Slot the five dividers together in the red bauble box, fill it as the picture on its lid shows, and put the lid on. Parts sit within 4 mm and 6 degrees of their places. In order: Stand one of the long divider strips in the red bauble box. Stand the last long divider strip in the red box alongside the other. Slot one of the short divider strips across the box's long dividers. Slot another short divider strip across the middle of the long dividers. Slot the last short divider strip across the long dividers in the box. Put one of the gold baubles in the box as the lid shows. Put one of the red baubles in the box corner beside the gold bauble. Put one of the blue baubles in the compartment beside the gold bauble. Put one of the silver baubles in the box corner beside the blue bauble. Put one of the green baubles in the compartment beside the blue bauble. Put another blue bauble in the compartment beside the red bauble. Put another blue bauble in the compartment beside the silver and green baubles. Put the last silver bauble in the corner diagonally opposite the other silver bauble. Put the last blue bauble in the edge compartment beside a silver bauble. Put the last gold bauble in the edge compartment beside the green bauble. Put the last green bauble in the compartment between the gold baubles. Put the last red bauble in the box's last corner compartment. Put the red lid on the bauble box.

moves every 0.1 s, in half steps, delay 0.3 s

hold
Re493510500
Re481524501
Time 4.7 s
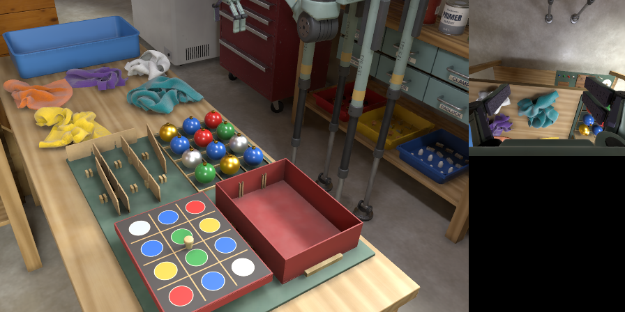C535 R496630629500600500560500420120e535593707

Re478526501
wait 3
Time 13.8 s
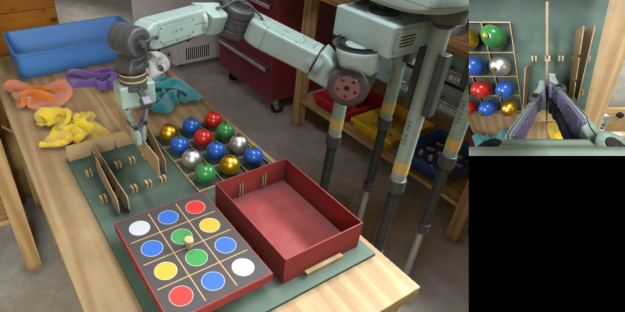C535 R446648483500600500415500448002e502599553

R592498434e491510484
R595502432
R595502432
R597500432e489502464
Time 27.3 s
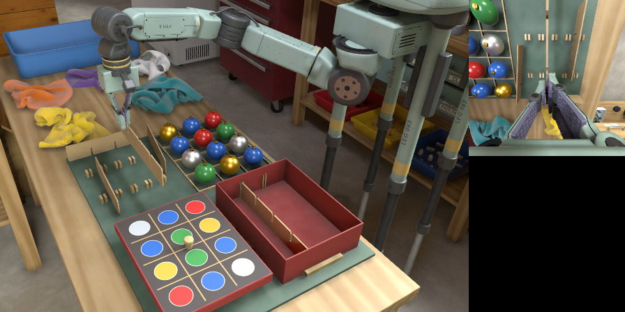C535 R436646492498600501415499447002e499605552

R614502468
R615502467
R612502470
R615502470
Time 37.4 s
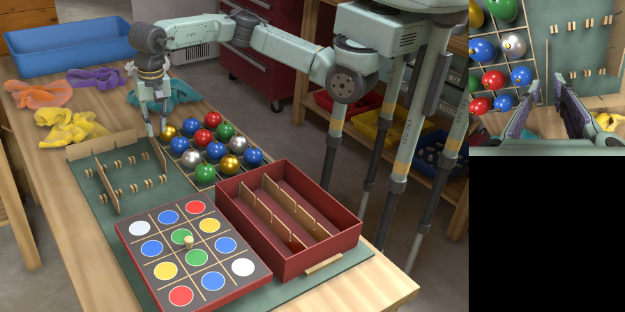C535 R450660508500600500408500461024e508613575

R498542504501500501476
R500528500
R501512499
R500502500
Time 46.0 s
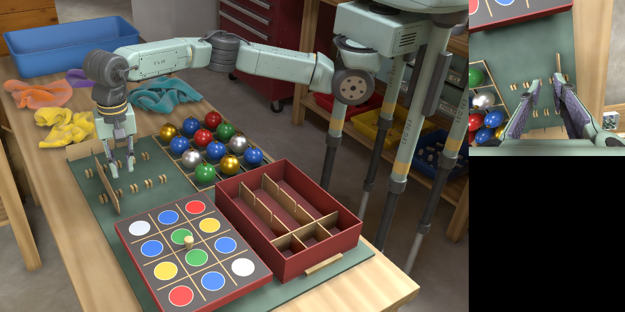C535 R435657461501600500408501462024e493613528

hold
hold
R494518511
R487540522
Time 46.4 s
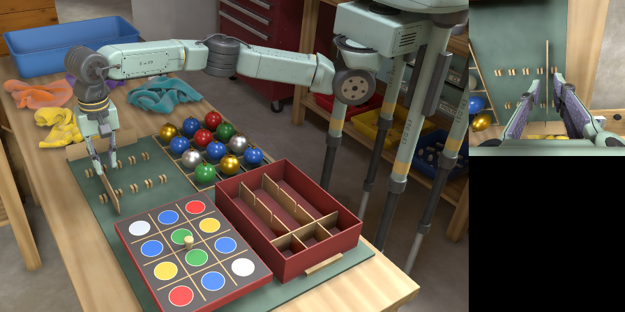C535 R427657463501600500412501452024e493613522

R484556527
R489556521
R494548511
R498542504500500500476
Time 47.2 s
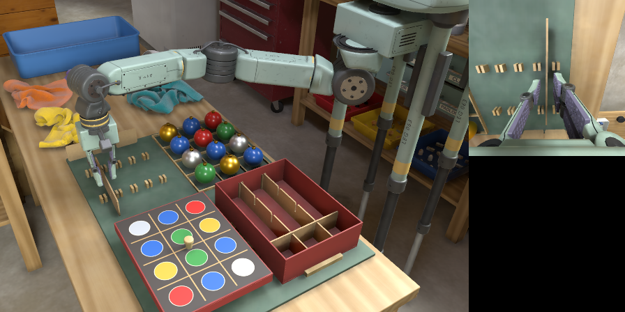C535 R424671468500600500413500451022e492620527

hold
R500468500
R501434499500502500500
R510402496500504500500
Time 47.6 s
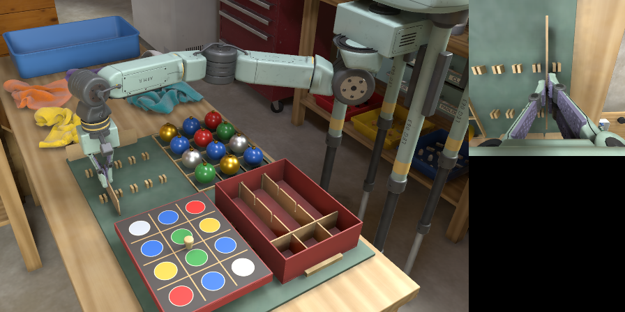C535 R424673468500600500413500451003e492621527

R524398494501510501500
R553422487500522500500
R580454482500532500500
R595482477500538500500
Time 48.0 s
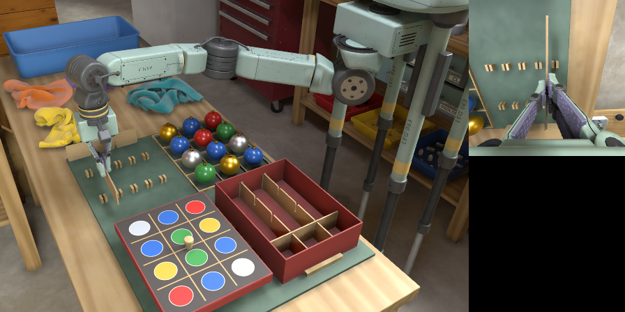C535 R425661468500600500412500452002e493615526

R602494476500540497500e510476547
R602502476500542497500
R605502476500542497500
R605502473499542499500
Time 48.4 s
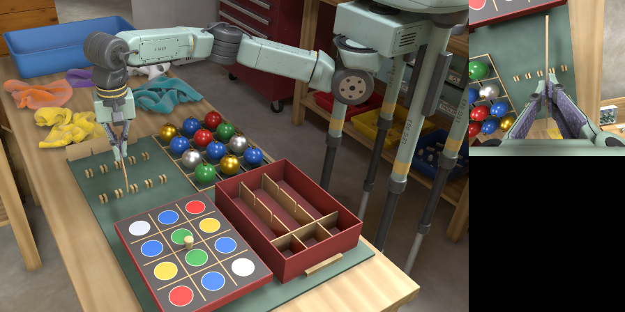C535 R439650465498600500404498471002e494609534

R603502475499542499500
R603502475500542497500
R602500476500542497500
R605502473499542499500
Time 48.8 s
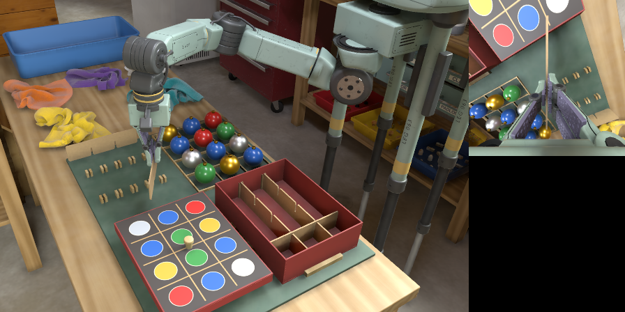C535 R460649460499600500400499499002e496605541

R602502473499542499500e502492496
R603500475499542499500e499496487
R602500473500542497500e501488483
R603500475500542497500
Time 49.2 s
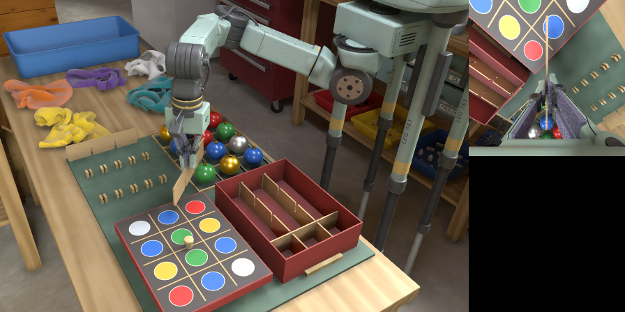C535 R480650455499600501404499528002e498601542

R603500475499542499500
R601500475499540499500e502482469
R602500473499542499500e493506456
R601502475500540497500e490514447
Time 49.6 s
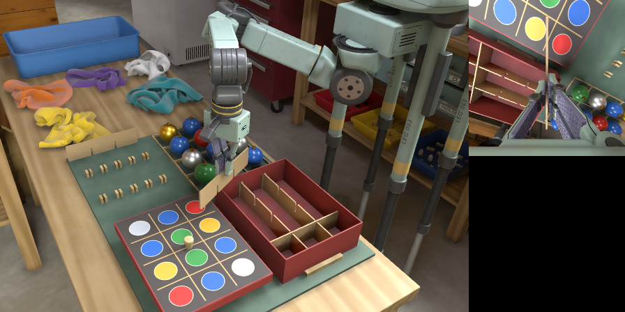C535 R501650449499600501417499555002e498598539

R593504478500538500500e499498450
R575510482500528500500e502490458
R550516487500518500500e496506469
R524514494e492516483
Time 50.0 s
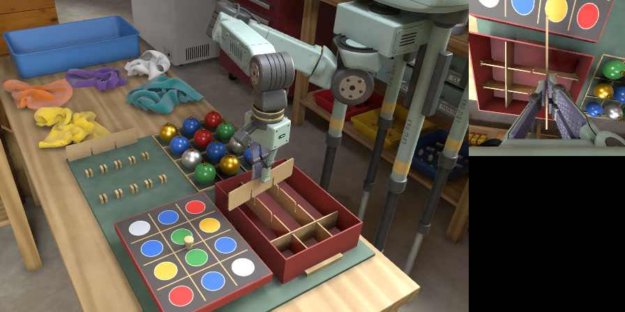C535 R522650444500600500436500576002e498596531

hold
hold
hold
R499504499
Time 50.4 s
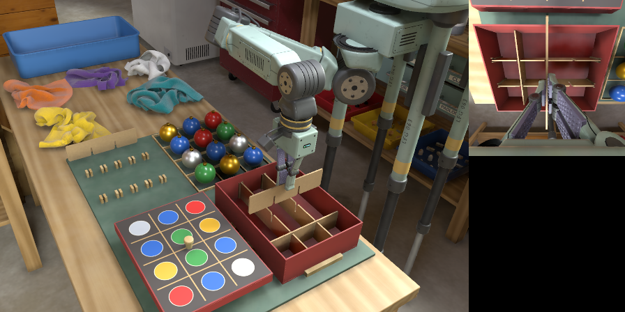C535 R533652442499600500447499585002e497597524

R499508499
R499518499
R499524501
R499528501
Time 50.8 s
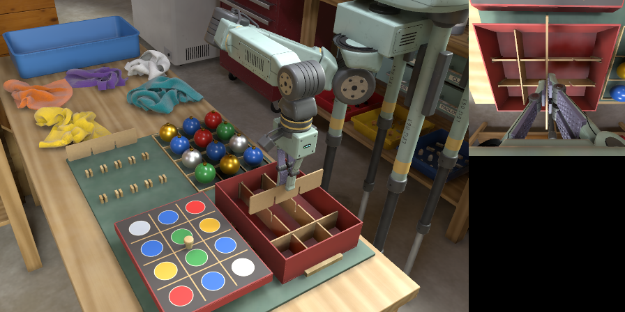C535 R534652442500600500447500585002e497597524

R500528500
R501530499499500499500
R500532500
R499540501
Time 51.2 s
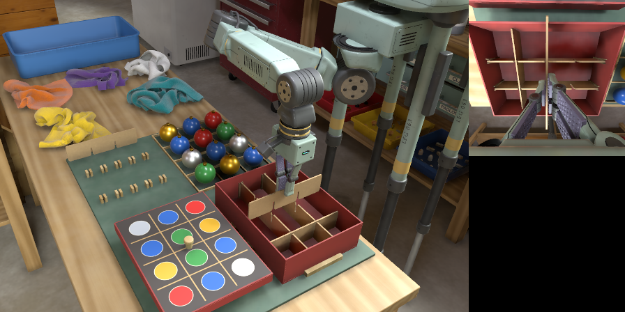C535 R533657442500600500447499585002e497599524

R501544501
R500548500
R500546500
R500530500
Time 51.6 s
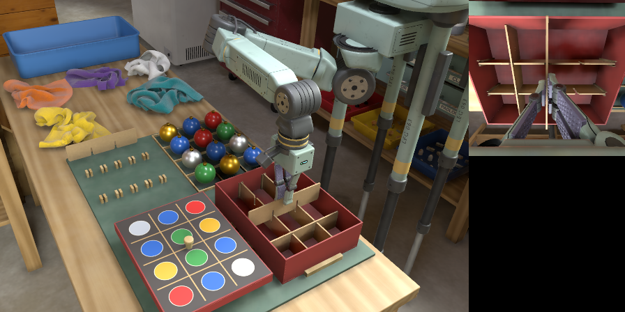C535 R533663442500600500447500585002e496602524

hold
hold
R500504500500500500510
hold
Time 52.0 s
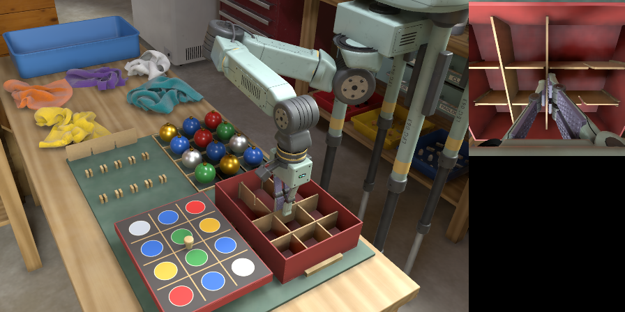C535 R533671442500600500447500585002e495605523

hold
hold
R500494500
R500468500
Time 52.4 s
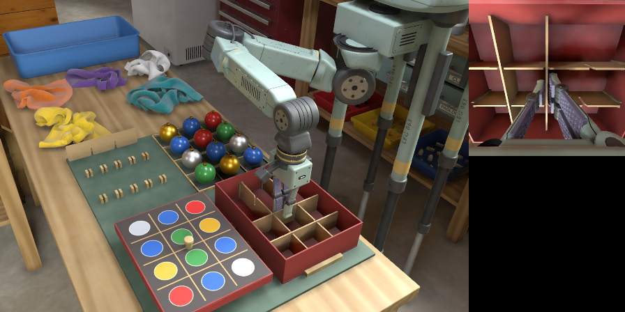C535 R533672442500600500447500585012e495605523

R494440503500500500508
R474428513
R450438528
R421462544e503504570
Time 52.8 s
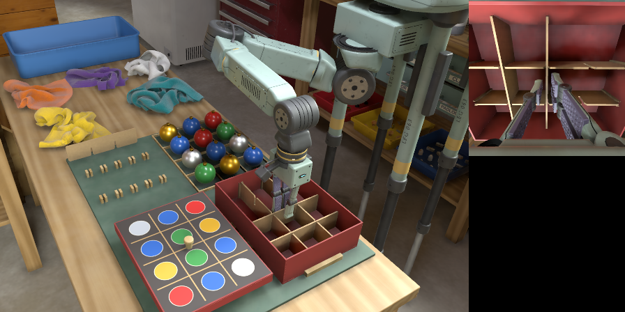C535 R533670442500600500447500585016e495604524

R405484553e503520578
R401500554
R400502557
R399500558
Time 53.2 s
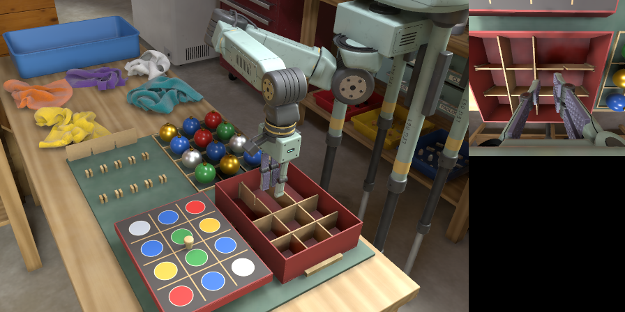C535 R524657447500600500447500585024e496601533

R396500558
R399500555
R401500554
R398500557
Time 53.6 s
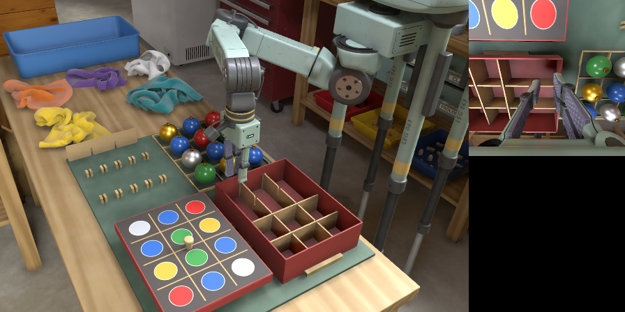C535 R503657458500600500447501585024e498605549

R399502555
R399500555
R399500555501502501500
R402500555
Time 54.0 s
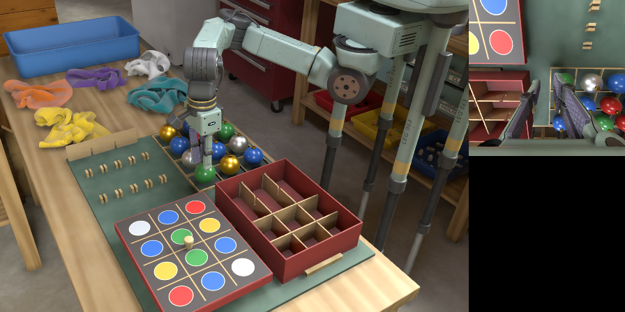C535 R483657470501600500447501585024e500608558

R398500557
R399500555
R396500555
R401500554
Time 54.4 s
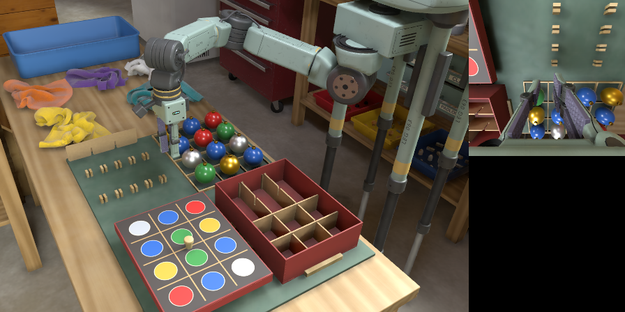C535 R462657481501600500448500585024e501610561

R399500555
R398500554
R399500552
R396498552
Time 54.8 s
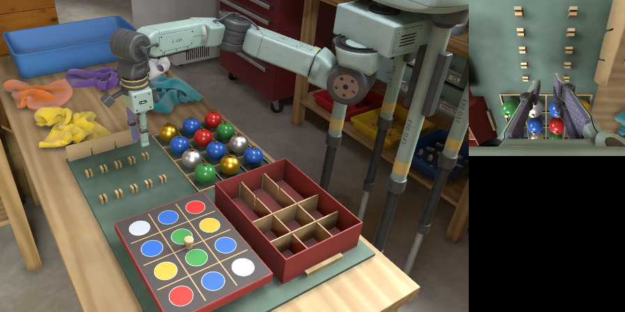C535 R441657493501600500448500585024e500611559

R399500552
R413500543
R433500533
R462500515
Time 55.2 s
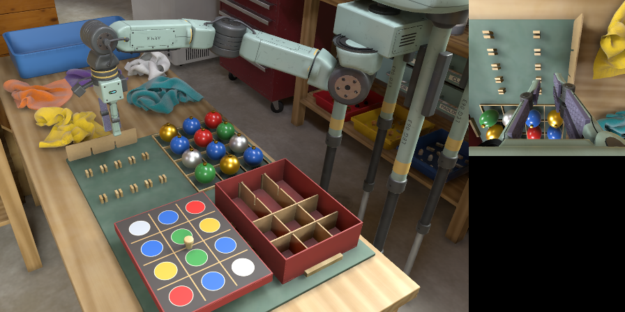C535 R421657505501600500448501585024e497612550

hold
hold
R499498499
R500502500
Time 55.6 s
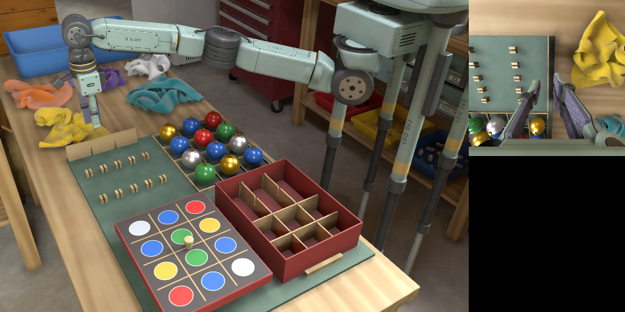C535 R407657512501600500448501585024e493612532

R511518506
R522538515
R524552518
R522552513
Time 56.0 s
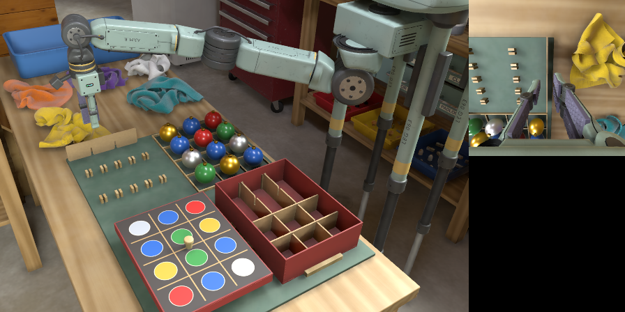C535 R407657512500600500448500585024e493612532

R512550505
R505542503500500500476
R500528500
R500514500
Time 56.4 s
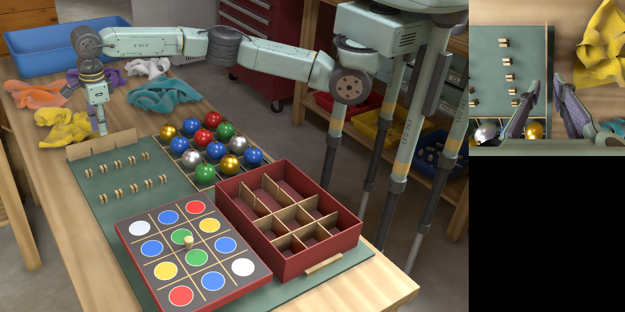C535 R411666515500600501448499585024e495616547

hold
hold
hold
hold
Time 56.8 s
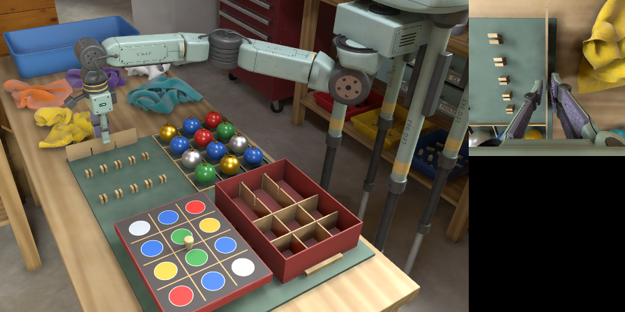C535 R412673515500600501448499585011e495619549

hold
R500468500
R500434500
R507400496
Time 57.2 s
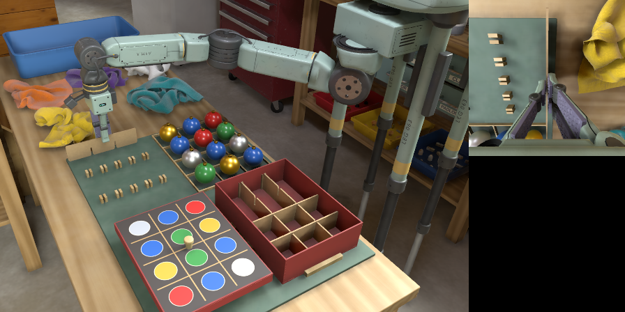C535 R412673515500600501448499585002e495619549

R519396491
R545414476
R576440462
R599472452e524492569
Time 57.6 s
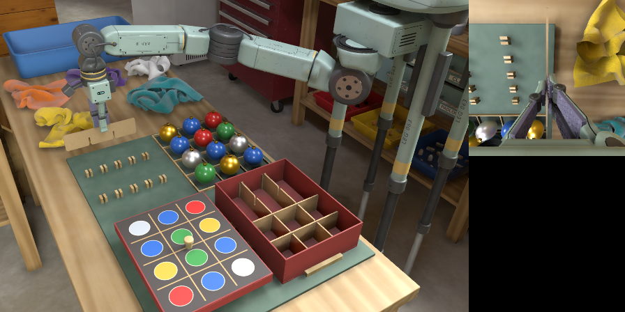C535 R412661515500600500448499585002e496614547

R605490449e523502562
R608502447
R609504445
R608502444
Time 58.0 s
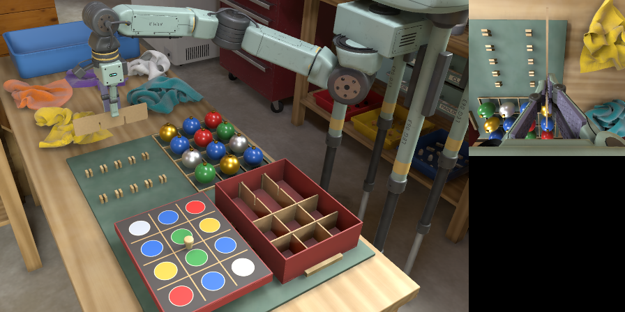C535 R425648508499600501448498585002e500607556

R608502444
R608502444
R607500445
R607502445
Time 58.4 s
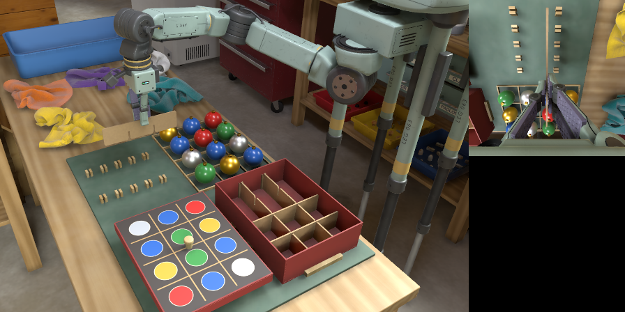C535 R447648498499600501448499585002e504607565

R607502445
R609502442
R609500442499498499500
R609500442
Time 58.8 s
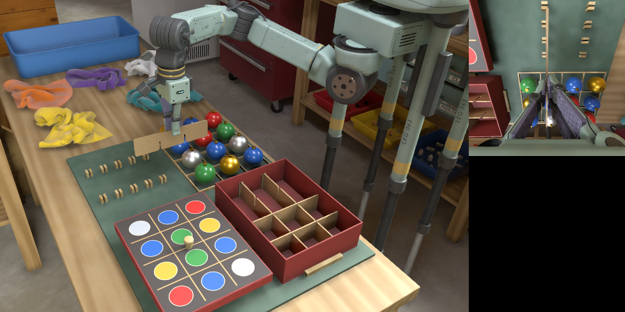C535 R468648487499600501448499585002e506605567

R607502445
R607502445
R607500445e484484450
R605504444
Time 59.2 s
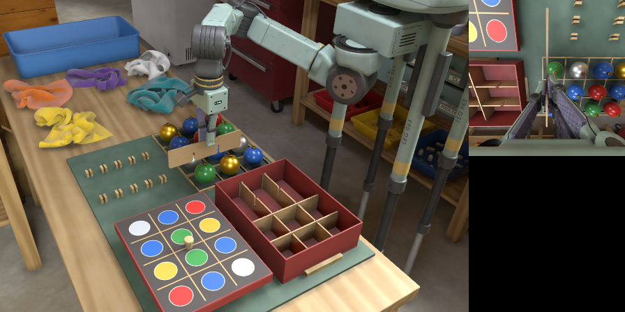C535 R491648475499600501447499585002e505601563

R601510448
R585520457
R564524467
R535520479
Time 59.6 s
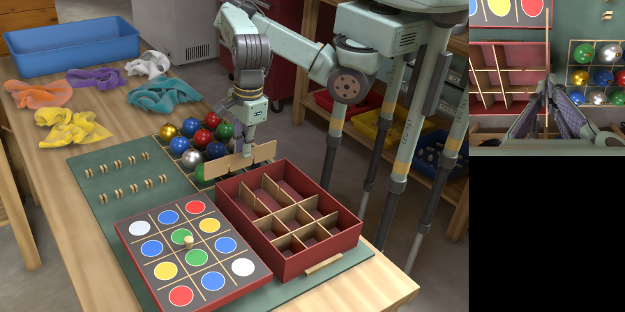C535 R512648464499600501447499585002e502597553

hold
hold
hold
hold
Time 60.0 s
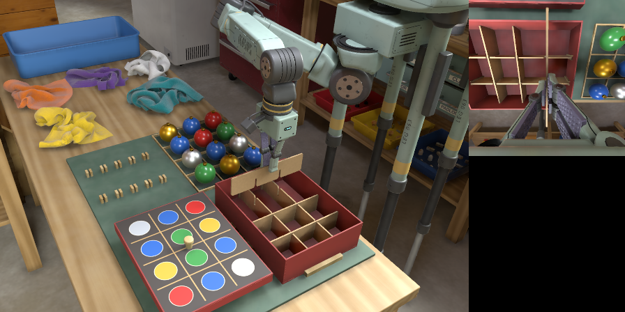C535 R526652457499600501447499585002e501594544

R500512500
R500524503
R500532503
R500530500
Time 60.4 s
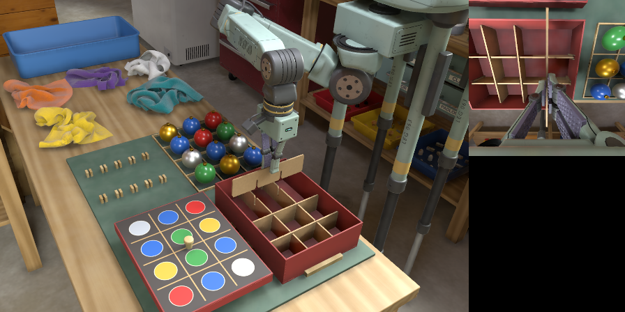C535 R526652457500600500447500585002e500595544

R501530499
R500532500
R500540500
R500546500
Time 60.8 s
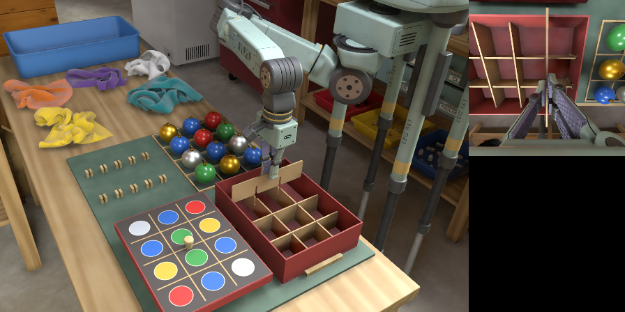C535 R526658457500600500447500585002e500597544

R500550500
R500546500
R500530500
R500512500
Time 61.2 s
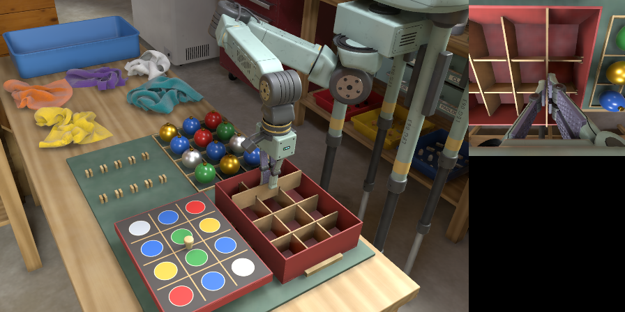C535 R526666457499600500447499585002e498599543

hold
hold
R500504500500500500510
hold
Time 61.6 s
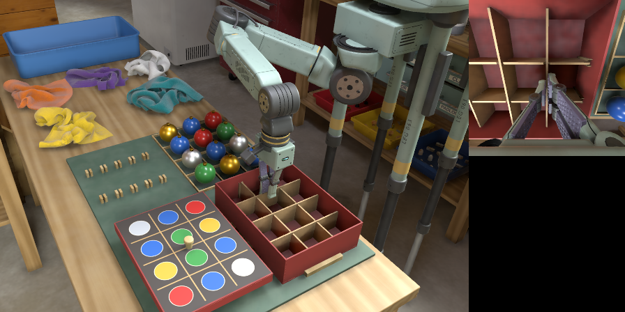C535 R526672457500600500447500585002e498602543

R500502500
hold
hold
hold
R500486500
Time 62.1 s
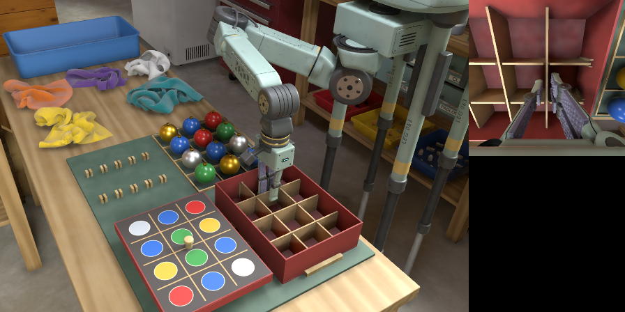C535 R526672457500600500447500585016e497602543

R499460501
R489438512e510484523
R477428531
R463440552500500500506
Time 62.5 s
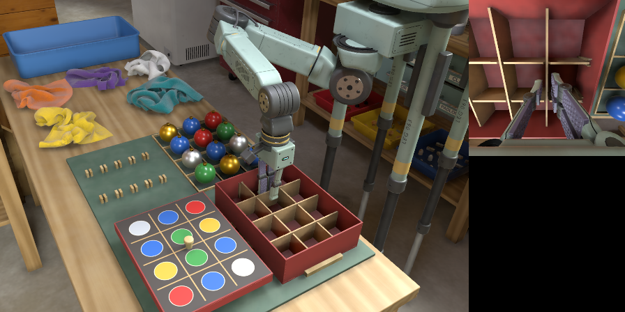C535 R526670457500600500447500585016e498602543

R451464571
R443490583
R441504585
R443512583
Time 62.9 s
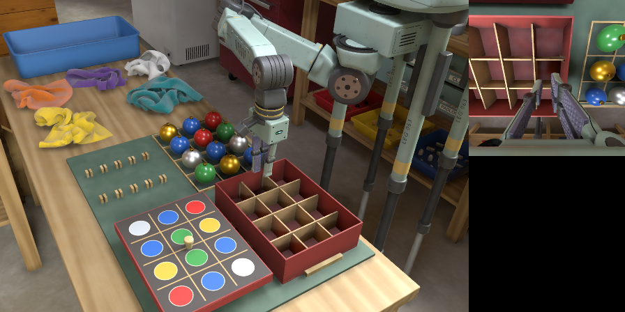C535 R520657465499600500447500585018e501598551

R443520580
R449526572
R460528557e526536550
R474520537e515526529
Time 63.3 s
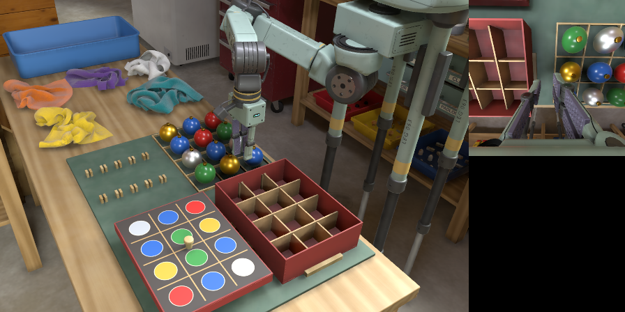C535 R509658482500600500447500585022e508603570

R488510516e508510515
hold
hold
hold
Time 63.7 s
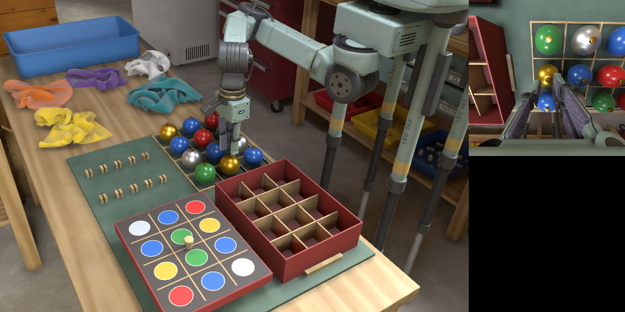C535 R501663493500600500447500585022e514610582

R500512497
R500524497
R500526500
R500516500499500499486
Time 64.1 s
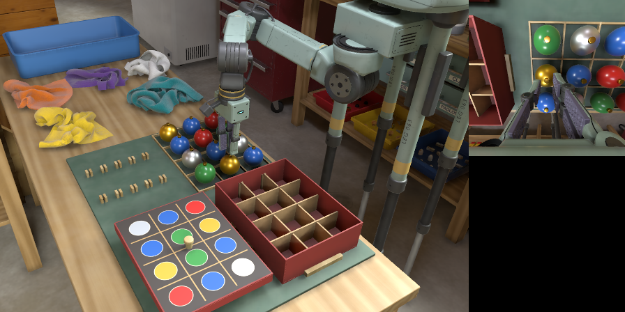C535 R501663493499600500447500585022e514610582

R500508500
R500504500
R500502500
hold
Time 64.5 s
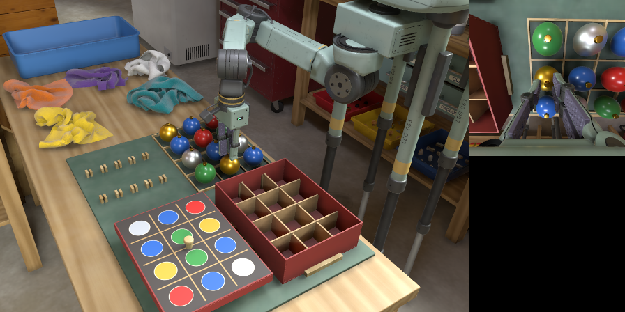C535 R501667492500600500447500585021e513612582

hold
hold
hold
R500474500
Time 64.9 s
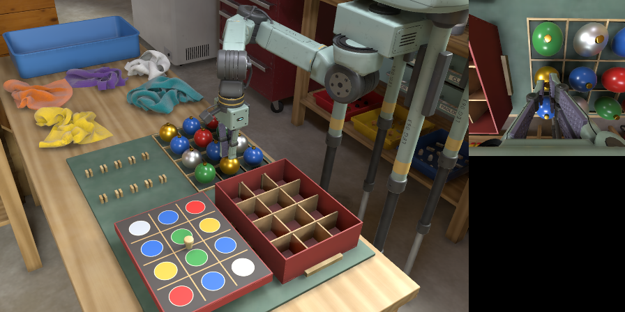C535 R501668492500600500447500585008e514612582

R501444499
R503412497
R510400491
R533408474
R558432454
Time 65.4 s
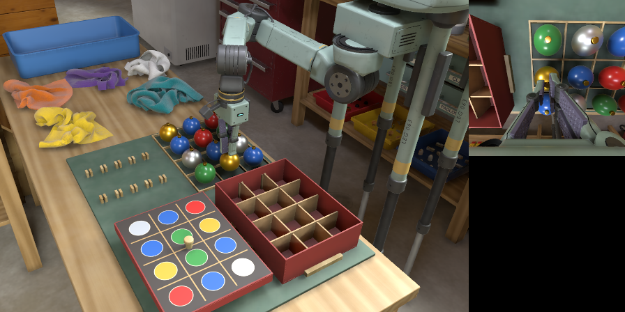C535 R501663492500600500447500585008e514610582

R579462438
R585486430
R589500426e469466420
R591502427e456492405
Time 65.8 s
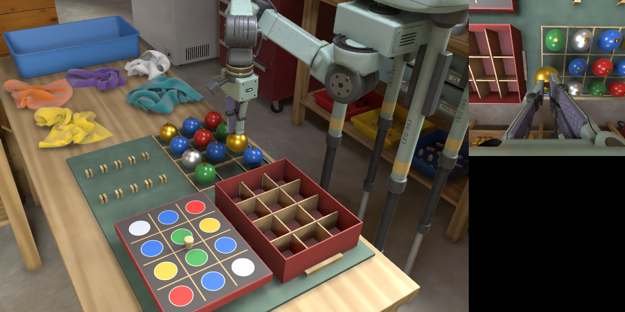C535 R507645487500600499447500585008e514599577

R592502426e455498398
R588508427e454512388
R579530435e465510395
R565554447e467530406
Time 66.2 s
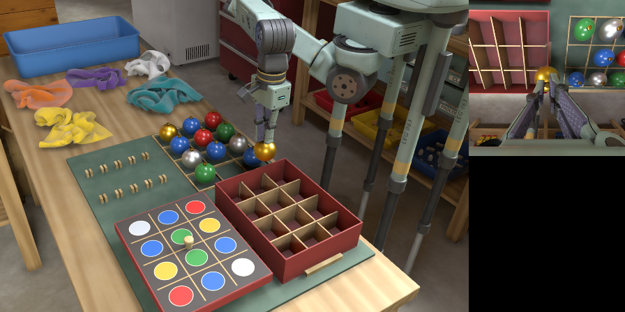C535 R525643473499600500447499585008e507592561

R539576468e470552433
R519588486e475558463
R504582496e485544486
R501562501
